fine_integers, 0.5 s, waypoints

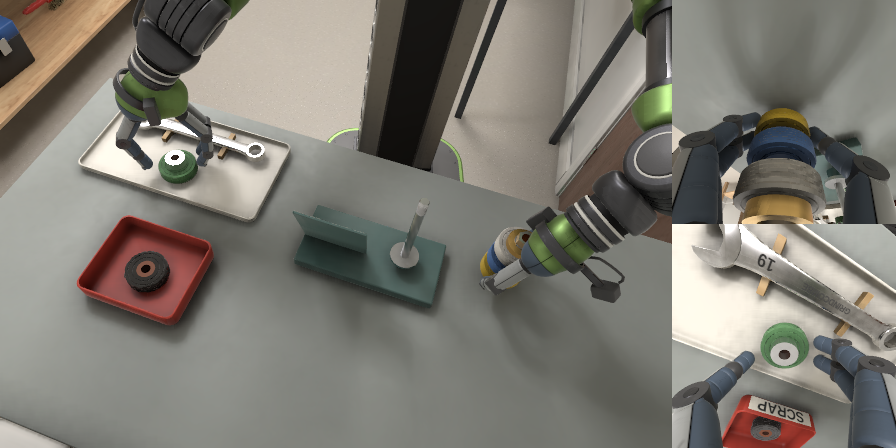R 476 -435 37, 8 2 -100, -30 95 0, 64, tips 0 -41 145, 12 40 147, -12 40 146. L 621 55 38, -19 -18 -97, 69 -72 0, 49, tips 0 33 145, 12 -33 146, -12 -33 146. Base. Camera 922 -186 596, -53 1 -85, -7 100 5
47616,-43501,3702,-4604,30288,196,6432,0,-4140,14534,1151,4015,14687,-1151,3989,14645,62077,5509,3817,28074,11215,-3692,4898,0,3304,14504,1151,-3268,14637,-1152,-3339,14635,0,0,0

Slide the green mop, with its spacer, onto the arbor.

47406,-43504,3728,-4302,28278,587,6607,0,-4196,14530,1152,4119,14683,-1151,4074,14640,62065,5506,3884,28076,11216,-3689,3416,0,1081,13911,1152,-1566,14242,-1151,-1534,14209,6,4,5
